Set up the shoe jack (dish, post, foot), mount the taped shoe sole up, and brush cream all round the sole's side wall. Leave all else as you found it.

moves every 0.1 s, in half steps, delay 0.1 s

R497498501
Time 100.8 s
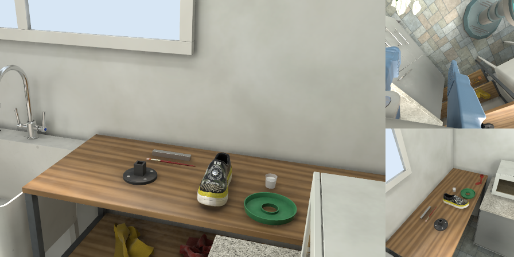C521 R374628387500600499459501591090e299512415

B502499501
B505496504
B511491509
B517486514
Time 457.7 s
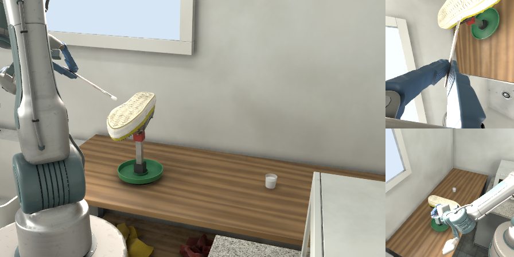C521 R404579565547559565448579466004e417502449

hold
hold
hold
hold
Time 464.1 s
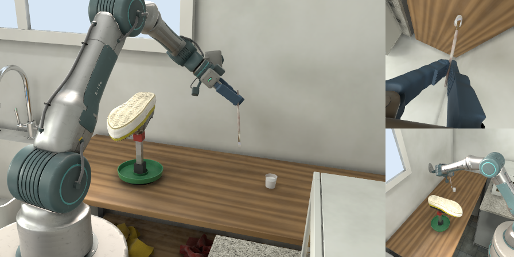C521 R543601567578561490510504599004e454524492

R588560487508520498500
R577562487504516498500
R548554492
R519540496501502498500
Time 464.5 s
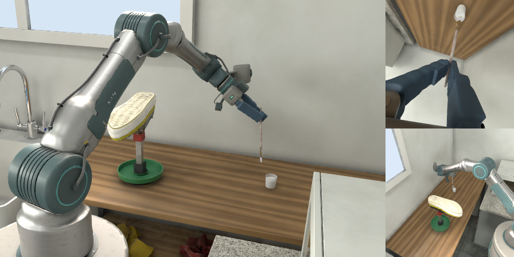C521 R561614565576562481525499597004e466537500

R502520497
hold
hold
hold
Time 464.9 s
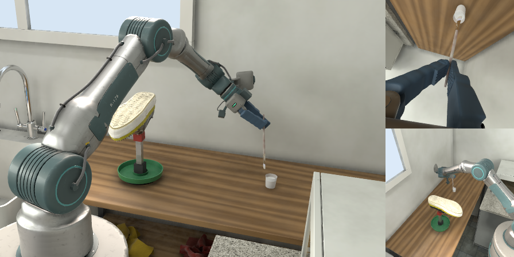C521 R563619565577561481525498597004e469540502

hold
hold
R494496501
hold
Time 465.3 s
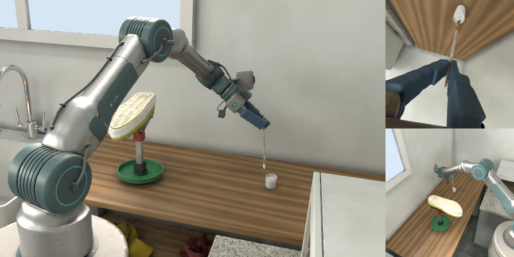C521 R563619565577561481525498597004e469540502

R496498500
R497498498
hold
hold
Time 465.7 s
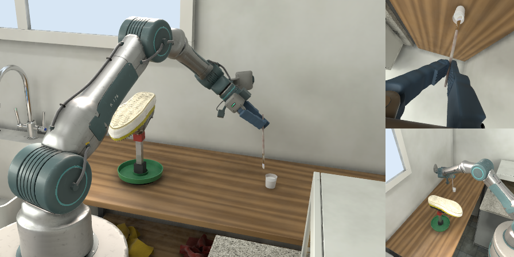C521 R562619565577561481525498597004e468540502

hold
hold
hold
hold
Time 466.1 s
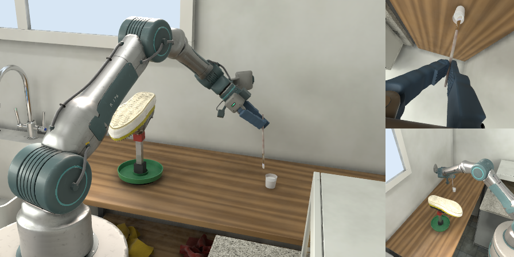C521 R562619565577561481525498597004e468540502

hold
hold
hold
hold
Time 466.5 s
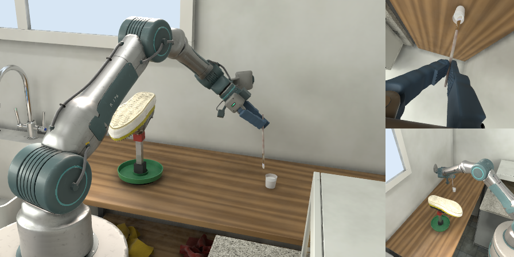C521 R562619565577561481525498597004e468540502

hold
hold
hold
hold
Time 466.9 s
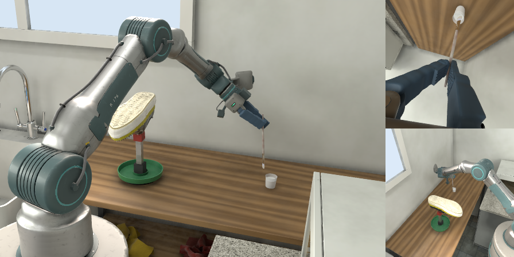C521 R562619565577561481525498597004e468540502

hold
hold
hold
hold
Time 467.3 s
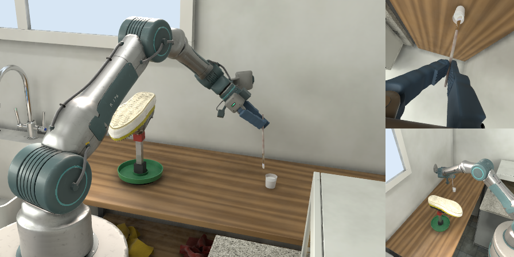C521 R562619565577561481525498597004e468540502

hold
hold
hold
hold
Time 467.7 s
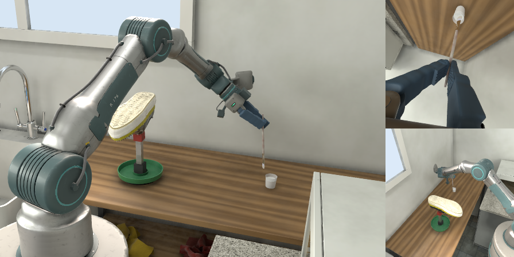C521 R562619565577561481525498597004e468540502

hold
hold
hold
hold
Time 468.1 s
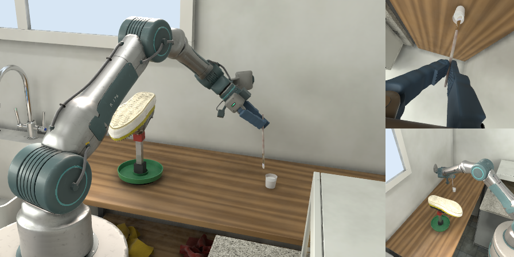C521 R562619565577561481525498597004e468540502

hold
hold
hold
hold
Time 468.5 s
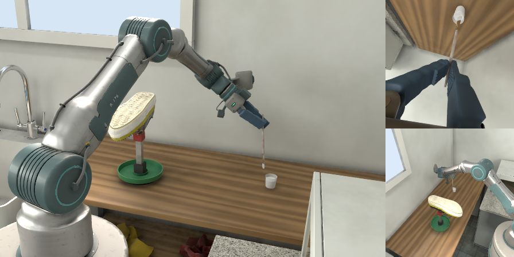C521 R562619565577561481525498597004e468540502

hold
hold
hold
hold
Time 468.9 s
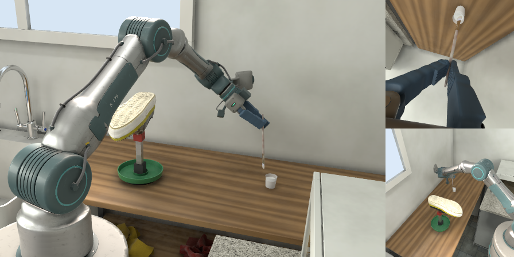C521 R562619565577561481525498597004e468540502

hold
hold
hold
hold
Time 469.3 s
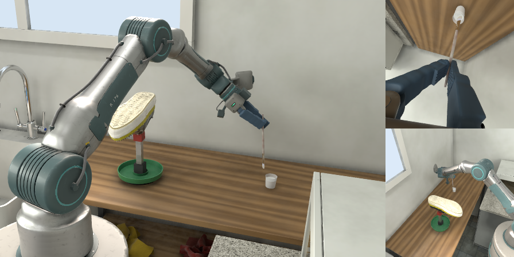C521 R562619565577561481525498597004e468540502

hold
hold
hold
hold
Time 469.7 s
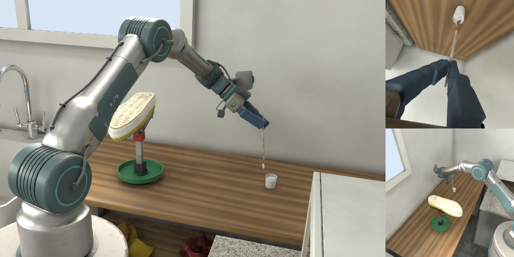C521 R562619565577561481525498597004e468540502

hold
hold
hold
hold
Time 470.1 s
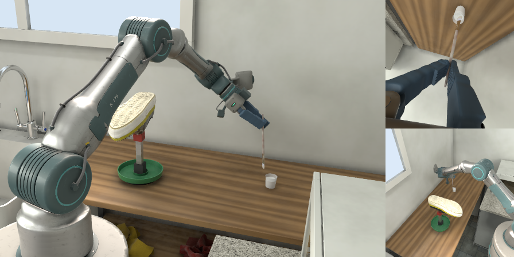C521 R562619565577561481525498597004e468540502

hold
hold
hold
hold
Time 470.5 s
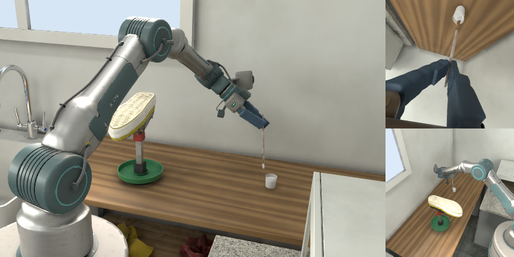C521 R562619565577561481525498597004e468540502

hold
hold
hold
hold
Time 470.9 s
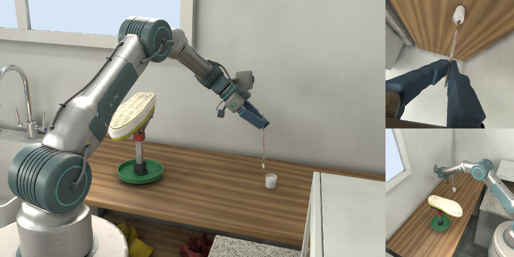C521 R562619565577561481525498597004e468540502

hold
hold
hold
R508500495
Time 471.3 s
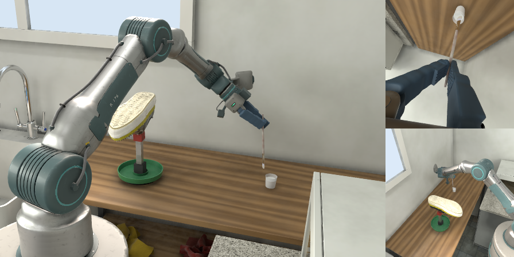C521 R562619565577561481525498597004e468540502

R516504494
R525514490499500502500
R530520490
R524528492
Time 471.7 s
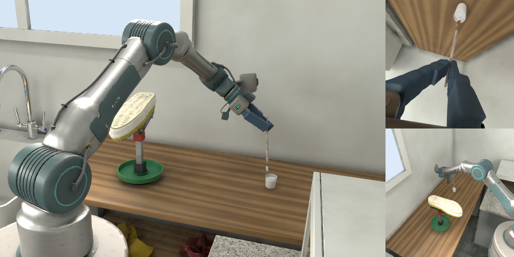C521 R567621564576562481525499597004e471542502

R511534493
R502536497
R499532497
R499524497
